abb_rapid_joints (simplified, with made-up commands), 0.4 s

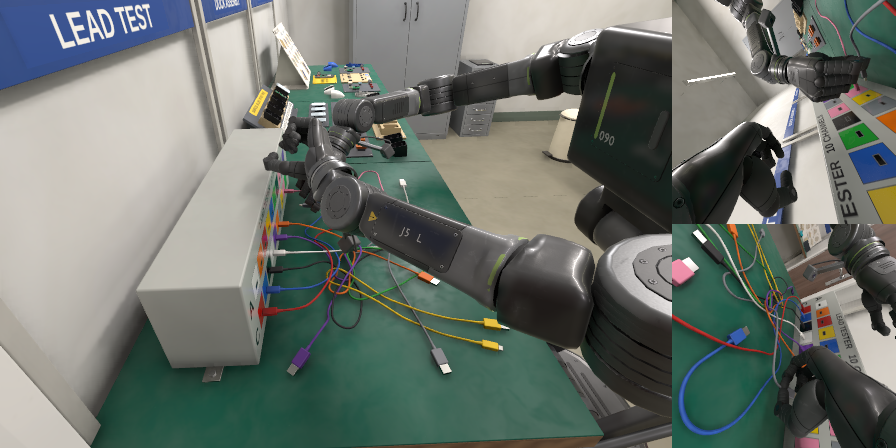R joints 69 43 -66 90 78 -45 -47, 607 -144 27, 46 -2 -89, 20 98 9, 0, tips 18 39 107, 20 49 107, 6 44 65, -10 43 58, -22 41 53. L joints 85 28 -90 80 46 18 -46, 660 -49 207, 89 -45 1, 44 87 -22, 10, tips 17 -29 106, 18 -65 108, 6 -43 74, -10 -40 66, -21 -39 60. Torso joints 221. Base. Camera 569 512 431, -2 -83 -56, -100 4 -2
T_ROB_R: MoveAbsJ [68.8,43.0,-66.4,89.9,77.8,-45.0,-47.3], v10, fine, tool0;
T_ROB_R: g_MoveTo 0.0;
T_ROB_R: Set_thumb [17.8,38.6,106.7];
T_ROB_R: Set_index [20.4,48.9,107.3];
T_ROB_R: Set_middle [6.5,44.2,64.7];
T_ROB_R: Set_ring [-9.7,42.7,57.8];
T_ROB_R: Set_little [-21.9,41.3,52.7];
T_ROB_L: MoveAbsJ [84.8,28.1,-89.7,80.4,46.5,18.4,-45.8], v10, fine, tool0;
T_ROB_L: g_MoveTo 9.6;
T_ROB_L: Set_thumb [17.3,-29.4,106.3];
T_ROB_L: Set_index [17.8,-64.6,107.9];
T_ROB_L: Set_middle [6.3,-43.5,74.3];
T_ROB_L: Set_ring [-9.7,-40.1,66.4];
T_ROB_L: Set_little [-21.2,-38.9,59.8];
Set_torso [220.8];
Set_base [0.0,0.0,0.0];

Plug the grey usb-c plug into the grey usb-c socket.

T_ROB_R: MoveAbsJ [71.5,39.2,-67.6,85.3,79.4,-49.3,-51.2], v50, fine, tool0;
T_ROB_R: Set_thumb [17.8,43.6,103.7];
T_ROB_R: Set_index [20.6,45.5,105.1];
T_ROB_R: Set_middle [6.5,44.2,63.7];
T_ROB_R: Set_ring [-10.7,42.7,56.8];
T_ROB_R: Set_little [-20.9,41.3,51.7];
T_ROB_L: g_MoveTo 9.7;
T_ROB_L: Set_thumb [17.3,-29.3,106.3];
T_ROB_L: Set_index [17.5,-64.0,108.1];
T_ROB_L: Set_middle [6.4,-43.5,74.6];
T_ROB_L: Set_ring [-9.7,-40.5,66.2];
T_ROB_L: Set_little [-21.0,-38.9,59.9];
Set_base [0.0,0.1,0.0];
